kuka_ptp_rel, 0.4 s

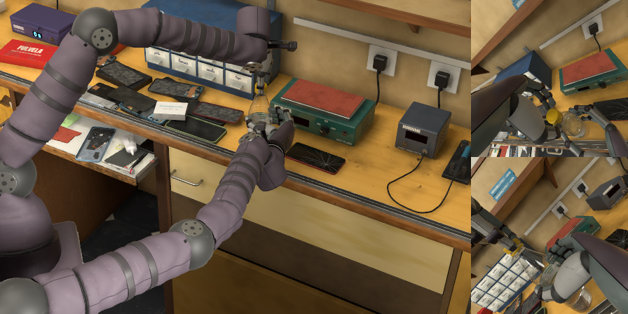R joints -12 102 76 43 -41 9 26, 691 439 122, -22 97 -12, 97 23 0, 54, tips 15 8 140, 22 76 141, 5 76 141, -12 77 136, -28 72 121. L joints -7 33 -17 80 -53 57 85, 693 440 217, 0 0 -100, -39 -92 0, 37, tips 15 -16 139, 24 -68 140, 6 -68 140, -9 -32 70, -22 -32 62. Torso joints 511. Camera 175 -1167 1273, 21 77 -61, 96 -26 1

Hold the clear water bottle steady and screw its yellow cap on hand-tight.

R: GRIP(38.7)
L: PTP_REL {A1 -0.20, A2 0.01, A3 -0.02, A4 0.12, A5 -0.04, A6 0.08, A7 0.22}
L: GRIP(24.9)
L: SET_thumb({thumb_x -0.9, thumb_y -4.1, thumb_z 0.0})
L: SET_index({index_x 0.0, index_y 5.5, index_z 0.0})
L: SET_middle({middle_x 0.3, middle_y 2.8, middle_z 0.1})
